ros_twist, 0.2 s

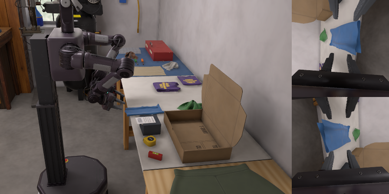R 366 -56 82, 88 18 -44, 45 0 89, 36. L 374 53 83, 87 -15 -47, -47 1 -88, 36. Base. Camera 225 -1611 902, 17 88 -43, 98 -17 4

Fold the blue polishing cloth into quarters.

right_twist: {linear: {x: -0.013, y: 0.005, z: 0.006}, angular: {x: -0.01, y: -0.57, z: 0.00}}
right_gripper: {position: 0.036}
left_twist: {linear: {x: -0.039, y: -0.021, z: 0.001}, angular: {x: -0.04, y: -0.68, z: -0.04}}
left_gripper: {position: 0.036}
cmd_vel: {linear: {x: 0.000, y: 0.000}, angular: {z: 0.00}}
